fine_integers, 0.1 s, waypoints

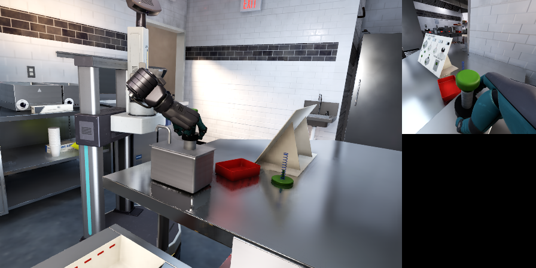R 507 -570 1062, 0 57 -82, 100 0 0, 55, tips 15 12 122, 24 82 123, 6 83 123, -8 28 66, -17 31 57. Base. Camera 719 -1346 1241, -22 95 -22, 97 23 6
50651,-56965,106216,-18693,-18755,-5890,5528,1494,1218,12235,2432,8181,12328,612,8312,12263,-788,2834,6634,-1689,3106,5740,0,0,0

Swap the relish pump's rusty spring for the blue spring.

50641,-56968,106131,-20285,-17387,-6412,5927,1438,1019,12233,2432,8410,12325,609,8540,12264,-788,2834,6934,-1689,3006,6240,-20,23,5
